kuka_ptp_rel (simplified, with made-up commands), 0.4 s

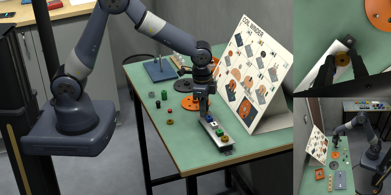R joints -6 39 86 0 55 14, 523 51 50, 0 0 -100, 13 99 0, 31. Torso joints 494. Base. Camera 694 -1389 968, -22 84 -50, 98 19 -10

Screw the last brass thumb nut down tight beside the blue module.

PTP_REL {A1 0.16, A2 0.00, A3 0.08, A4 0.17, A5 -0.07, A6 -46.47}
